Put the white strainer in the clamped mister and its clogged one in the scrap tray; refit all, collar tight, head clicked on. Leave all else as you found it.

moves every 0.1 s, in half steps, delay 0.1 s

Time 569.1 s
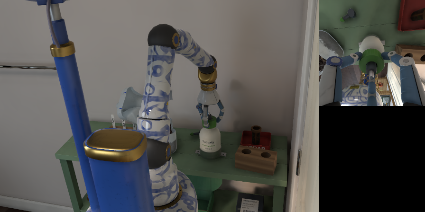C526 R532682569500600500552500415052t500466646i528517646m470517646e494574512

R500502500501612501500
R499502501501610501500
R499502501500592500500
R499502501500572500500
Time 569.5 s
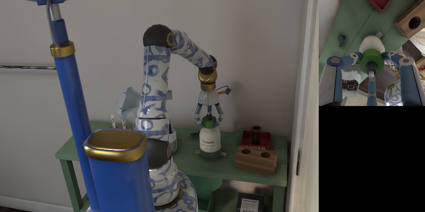C526 R532682569500600501476500403052t500466646i528517646m471518646e491575514

R499502501500562500500
R499502501500552500500e471508522
R499502501500530500500
hold
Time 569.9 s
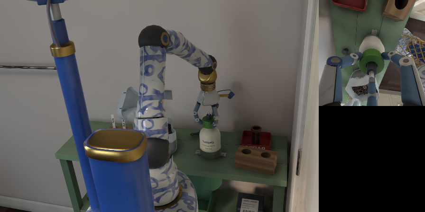C526 R532682569500600500439500421052t500466646i529517646m471518646e487576517

hold
Rt500511497i485492495m514489495e493504507
R499502501500498500500t500505499i493496498m506495498
Rt500499500i501500500m500501500e490504507
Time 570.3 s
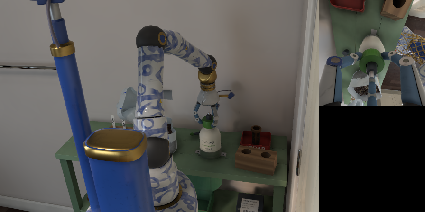C526 R532682569500600500437500422052t500466646i529517646m471517646e485576518

R499500501501498501500t500499500m499501500
R499500501501496501500t500498500i501501500m499501500e493504507
R500500500500486500500t500498500i501501500m498501500e489506509
R500500500500450500500t500496500i504502500m496502500
